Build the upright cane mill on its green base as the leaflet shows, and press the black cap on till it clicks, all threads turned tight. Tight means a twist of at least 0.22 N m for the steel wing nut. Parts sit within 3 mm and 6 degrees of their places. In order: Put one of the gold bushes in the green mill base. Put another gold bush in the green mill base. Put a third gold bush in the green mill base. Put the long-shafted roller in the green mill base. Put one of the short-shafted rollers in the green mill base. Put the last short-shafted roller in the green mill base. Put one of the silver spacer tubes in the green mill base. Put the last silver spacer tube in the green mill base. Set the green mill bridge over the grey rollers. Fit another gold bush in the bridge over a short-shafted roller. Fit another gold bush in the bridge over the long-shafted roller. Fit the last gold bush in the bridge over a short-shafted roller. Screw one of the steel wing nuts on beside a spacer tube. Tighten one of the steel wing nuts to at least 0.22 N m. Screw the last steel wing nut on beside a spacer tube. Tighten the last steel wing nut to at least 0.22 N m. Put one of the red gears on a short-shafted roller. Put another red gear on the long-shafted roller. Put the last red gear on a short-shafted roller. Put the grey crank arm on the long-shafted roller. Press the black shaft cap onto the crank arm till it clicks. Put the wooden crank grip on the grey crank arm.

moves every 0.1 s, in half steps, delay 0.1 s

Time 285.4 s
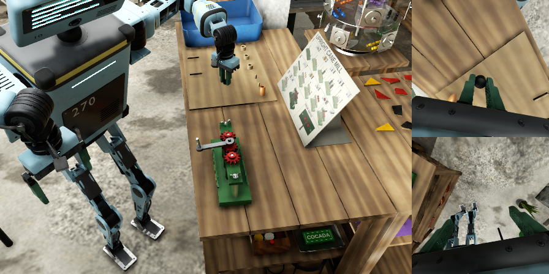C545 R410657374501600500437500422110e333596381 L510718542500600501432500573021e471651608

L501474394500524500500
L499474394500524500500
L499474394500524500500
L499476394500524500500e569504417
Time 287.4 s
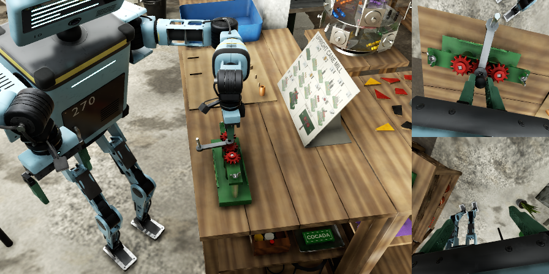C545 R410657374501600500437500422110e333595381 L508704454501600501494499600021e508653531

L500530500
L500530500
L500520500498500501500
L501516502
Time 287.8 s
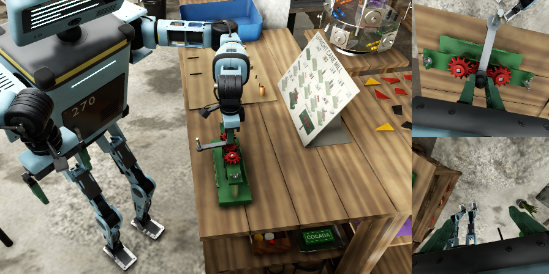C545 R410657374501600500437500422110e332595381 L508710454500600500494500600021e508656532

L501514502
L500518500
L498520501
L498522501
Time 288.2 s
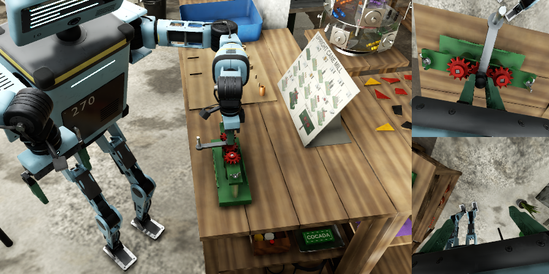C545 R409657374501600500437500422110e333595381 L508711454501600500494501600021e508656532

hold
hold
L501508502
L499500503
L499496503
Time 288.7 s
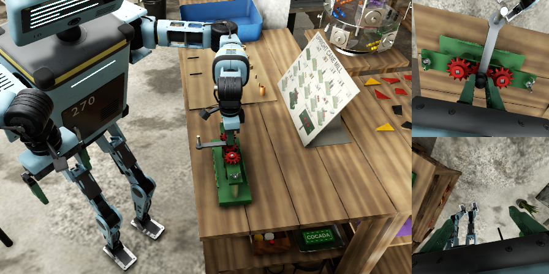C545 R410657374501600500437500422110e333596381 L508711454500600500494500600021e508656532

hold
hold
hold
L501496502502500499521
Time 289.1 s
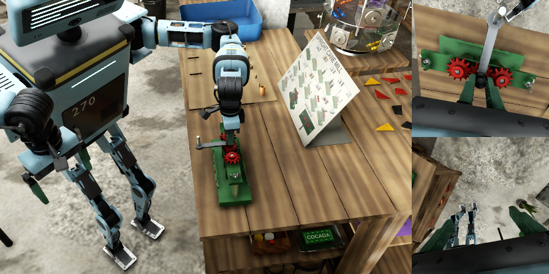C545 R410657374501600500437500422110e332595381 L508711454500600500494500600021e508656532

hold
L500498500
hold
hold
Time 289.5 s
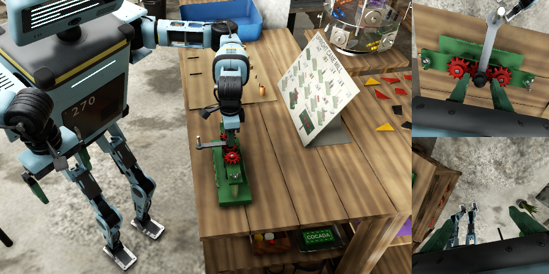C545 R410657374501600500437500422110e332595381 L508710454501600500494500600042e508656532

hold
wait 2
L500496500
L501472502
L505448511500498500500
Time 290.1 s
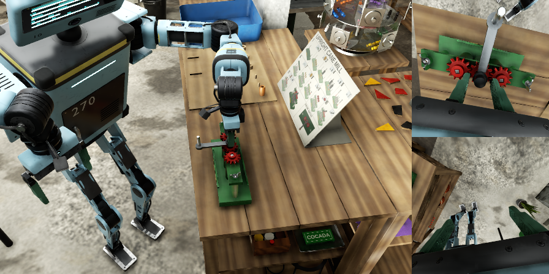C545 R410657374501600500437500422110e333595381 L508708454500600500494500600042e508655532

L518452544500494500500
L530474579500490500500
L540500596500488500500
L542518600500486500500
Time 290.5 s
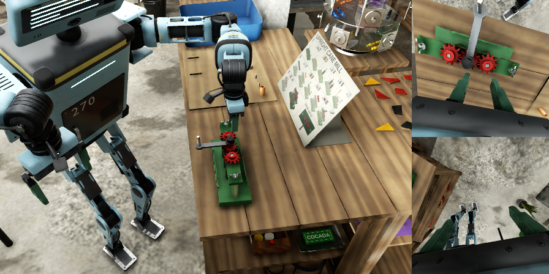C545 R410657374501600500437501422110e332595381 L514702468501600500487500599042e508653545

L542528600501486502500
L541530598500486500500e481504593
L539532599500486500500e476502586
L539532599500486500500e474504581
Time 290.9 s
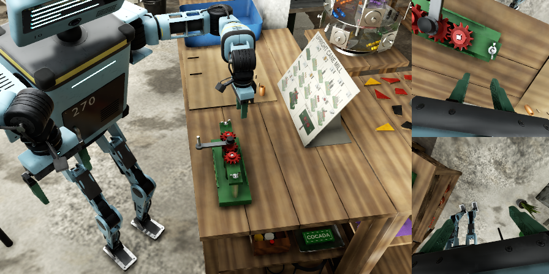C545 R409657374501600500437501422110e332596381 L522708490500600500477500597042e504655565

L541532598500488500500
L539536599500488500500
L541530598500486500500
L541534598502486499500
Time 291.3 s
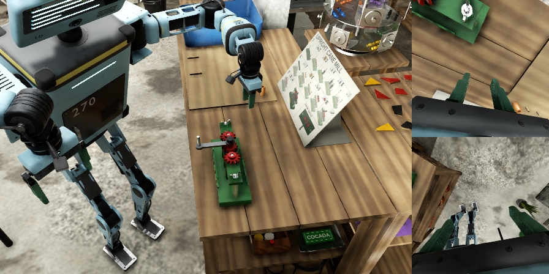C545 R410657374501600500437501422110e332596381 L531715511500600500467500595042e497656581

L541534598502488499500
L540536596500488500500
L539536599500486500500
L538534597500486500500
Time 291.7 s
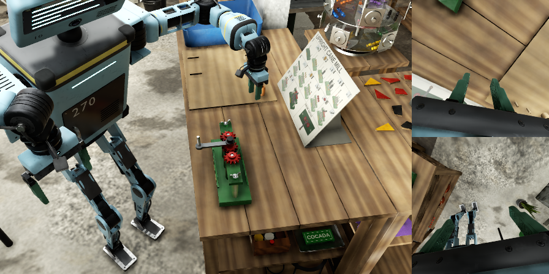C545 R410657374501600500437501422110e332596381 L540723532500600500459500591042e491656590

L541534598500486500500
L540536596500488500500
L541536598502488499500
L539534594502486499500
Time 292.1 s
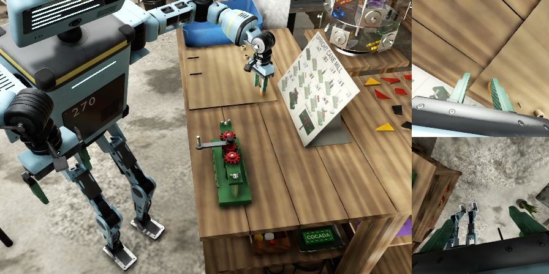C545 R410657374501600500437500422110e332596381 L548730553500600500450500587042e487656595

L532526578499488498500
L522520556499492498500
L512510530
hold
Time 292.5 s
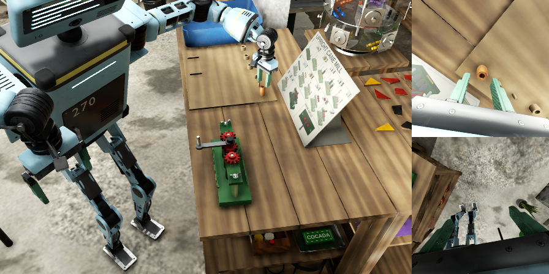C545 R410657374501600500437500422110e332596381 L553735565500600500444501583042e486656596

L500500500
hold
L500504500
L497520497
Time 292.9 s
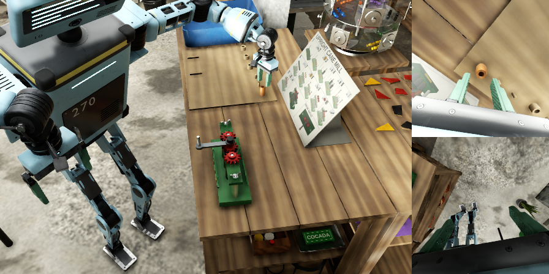C545 R410657374501600500437500422110e332596381 L553735565500600500445500583042e486657596

L494536496501500502500
L495540498
L497536499
L500532500
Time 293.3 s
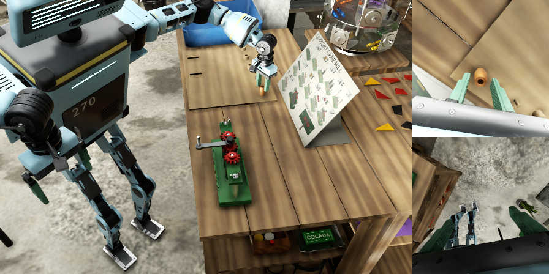C545 R410657374501600500437500422110e332596381 L552743565500600500445500583042e487658594

L500530500
L500518500
L500506500
hold
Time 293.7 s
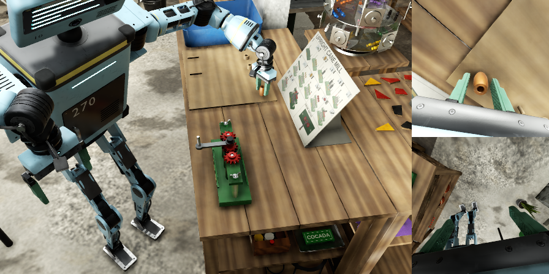C545 R410657374501600500437500422110e332596381 L552747565500600500445500583042e488660593

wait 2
L500500500500500500460
L500500500500500500460
L500500500500500500462
hold
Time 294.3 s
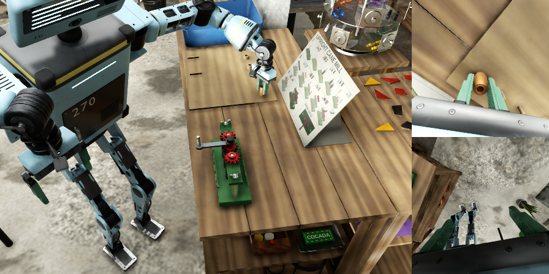C545 R410657374501600500437500422110e332596381 L552747565500600500445500583025e488660593

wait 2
L500474500
L498446496
L484432474500494500500
L467434449500490500500
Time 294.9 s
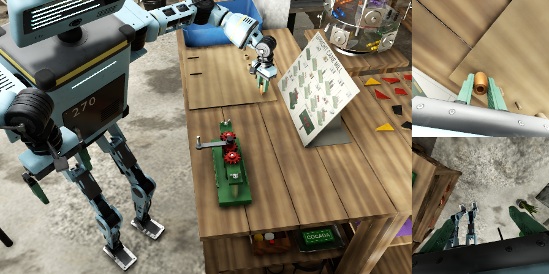C545 R410657374501600500437500422110e332596381 L552740564500600500444500583025e486657596

L456444430500486500500
L450456422500484500500
L448462416500484500500
L447462414500484500500
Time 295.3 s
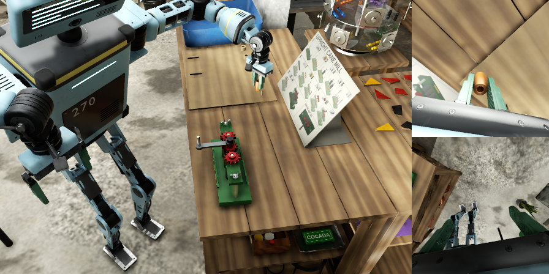C545 R410657374501600500437500422110e332596381 L542728549501600501436500576025e485655597

L447462414500484500500
L445462415498482501500e518496483
L445464415498482501500e523494474
L448462416500484500500
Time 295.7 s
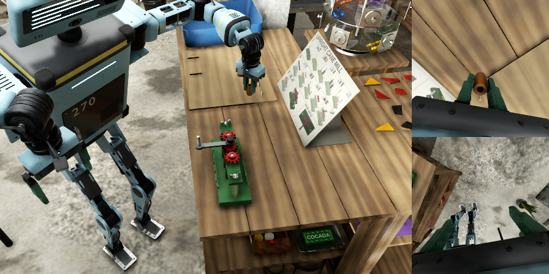C545 R410657374501600500437500422110e332595381 L531720531501600500426501568025e488654594

L446464417500484500500
L447462414500482500500
L448462416498482501500
L448462416498484501500
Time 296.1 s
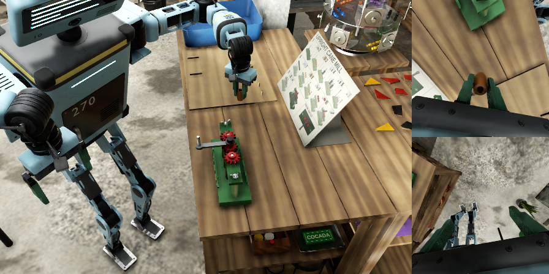C545 R410657374501600500437500422110e333595381 L520712513502600501419501558025e495655584

L445464415500484500500e538492434
L444466413500482500500e538490425
L444470413500482500500e535490420
L443472412498482501500
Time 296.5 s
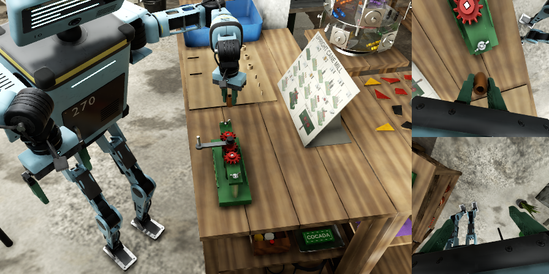C545 R410657374501600500437500422110e333595381 L508704495502600501412501547025e503653569

L446474413498482501500
L446476413500482500500
L444476413500484500500
L443476412500484500500
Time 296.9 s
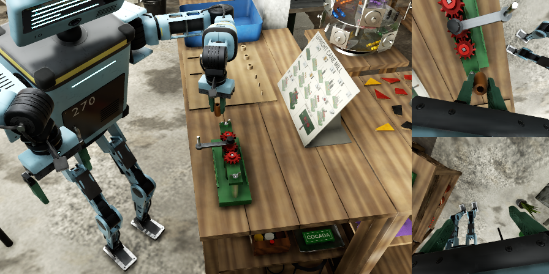C545 R410657374501600500437500422110e333595381 L496699476502600501406502535025e508652548

L443480412498482501500e504484399
L444488413497482499500e497484402
L455498431499486498500
L467504449499490498500
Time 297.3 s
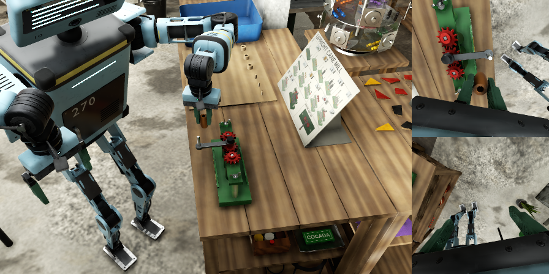C545 R410657374501600500437500422110e332595381 L484695457503600501403503523025e508649528

L484508474
hold
hold
hold
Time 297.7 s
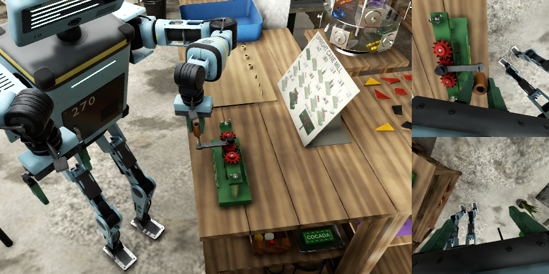C545 R410657374501600500437500422110e333595381 L481696453503600501402503520025e507649524

L502508499501500502500
L504518498
L504520498
L502514499
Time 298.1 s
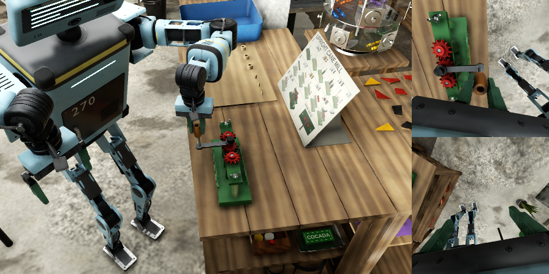C545 R410657374501600500437500422110e332595381 L482698453503600502402502520025e507651524

L500506500
hold
hold
L500514500502500499500
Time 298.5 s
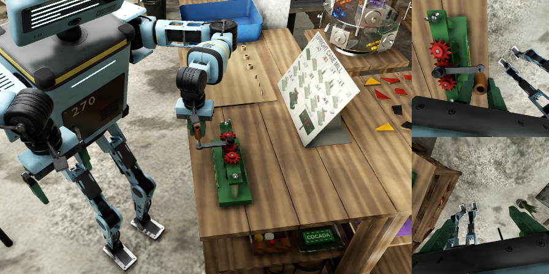C545 R410657374501600500437500422110e332595381 L482700452503600501402502520025e507651524

L500528500
L500536500
L500534500
L501528502
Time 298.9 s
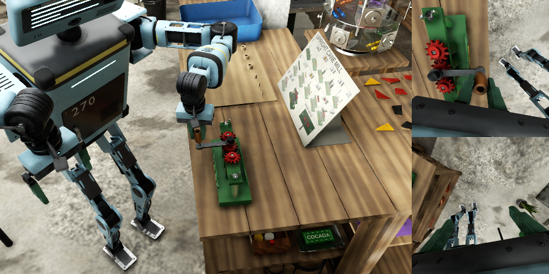C545 R410657374501600500437500422110e333595381 L482706452503600502402502520025e507655524

L501520502
L500510500
hold
hold
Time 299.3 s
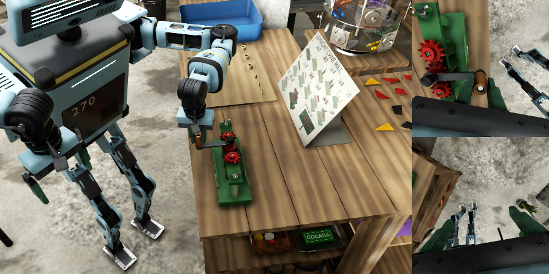C545 R410657374501600500437500422110e332595381 L482709453503600502402502520025e507656524

L500500500
L500500500502500499534
hold
hold
hold
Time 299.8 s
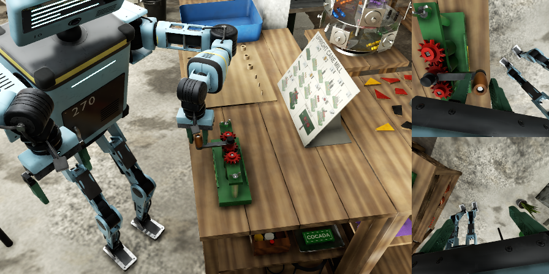C545 R410657374501600500437500422110e333595381 L482709453503600503402503520051e507656524

hold
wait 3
L500496500
L500476500498500501500
L501450502497500503500
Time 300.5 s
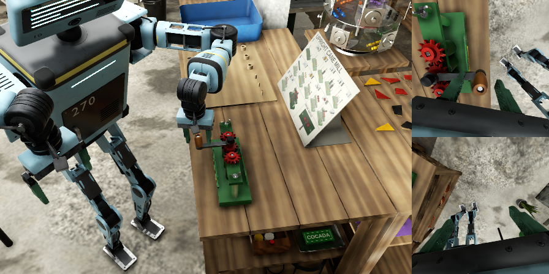C545 R410657374501600500437500422110e333595381 L482708453503600503402503520059e507655524

L501430511496500506500
L502422519496500506500
L504434527
L505450529e502472523
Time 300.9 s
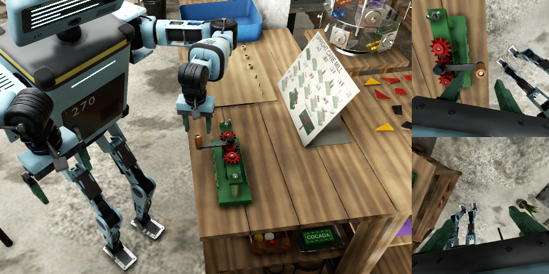C545 R410657374501600500437500422110e332595381 L482693455500600500402500520059e508649529

L502474519e501480517
hold
hold
hold
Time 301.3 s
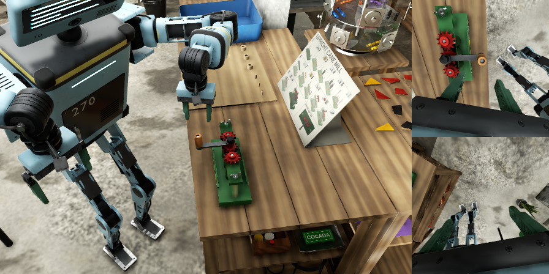C545 R410657374501600500437500422110e332596381 L483689459500600500402500520059e508646531

L500500500
hold
hold
hold
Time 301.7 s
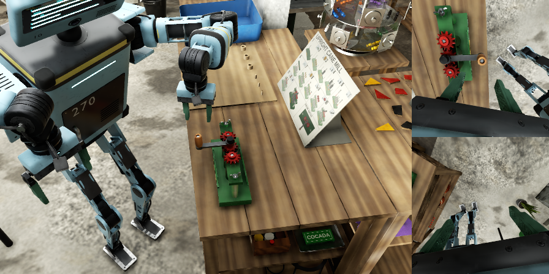C545 R410657374501600500437500422110e332596381 L483689459500600500402500520059e508646531

hold
hold
hold
hold
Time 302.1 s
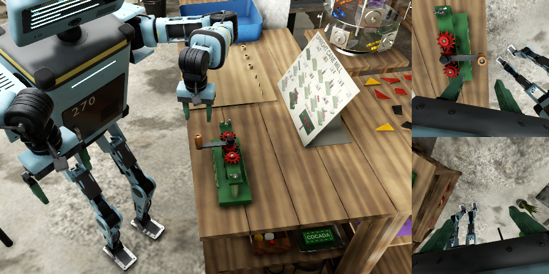C545 R410657374501600500437500422110e332596381 L483689459500600500402500520059e508646531

done
